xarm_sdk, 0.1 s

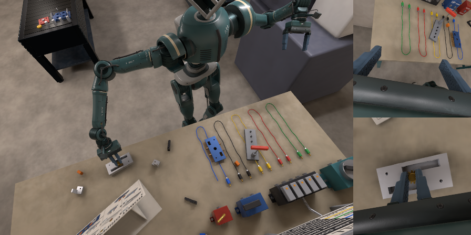R 239 -712 43, 46 -3 -89, -6 -100 0, 15. L 343 339 321, 58 -45 -68, -42 -88 23, 110. Base. Camera 700 -551 1025, -45 22 -87, 55 83 -7
right.set_servo_cartesian([239.2, -712.0, 43.2, 179.8, -27.5, -3.6])
right.set_gripper_position(113)
left.set_servo_cartesian([343.1, 339.1, 321.2, 161.4, -44.4, -12.3])
left.set_gripper_position(850)
base.move(0.0, 0.0, 0.0)

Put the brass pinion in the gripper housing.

right.set_servo_cartesian([239.9, -711.3, 43.2, 179.9, -27.5, -3.6])
right.set_gripper_position(221)
left.set_servo_cartesian([343.1, 339.1, 321.2, 161.5, -44.4, -12.3])
base.move(-0.1, 0.0, 0.0)
